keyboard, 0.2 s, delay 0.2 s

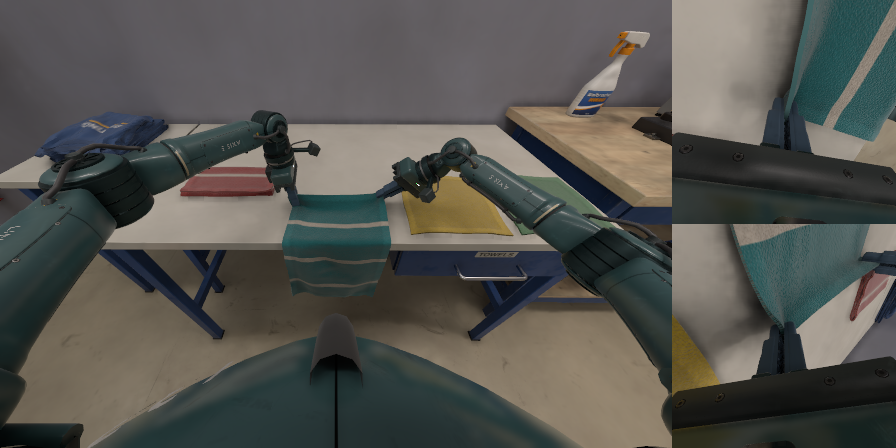R 129 393 501, -68 70 22, -73 -66 -15, 4. L -115 406 491, 14 99 1, 6 0 -100, 3. Base. Head 0 46. Camera 1253, 0 71 70, 100 0 0

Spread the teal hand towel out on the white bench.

R> z2 L> x3 B 49 0 -0.1
